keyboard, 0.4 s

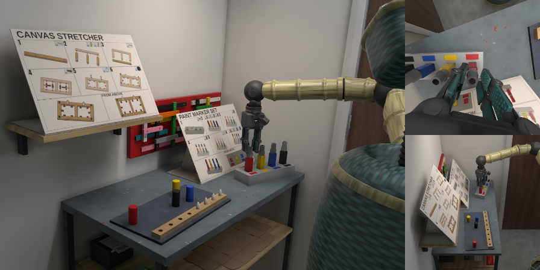R 219 420 1457, 1 100 0, -95 1 -30, 30. Base. Camera 1368, 1 25 97, 100 -5 0

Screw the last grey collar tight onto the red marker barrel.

> q33 x29
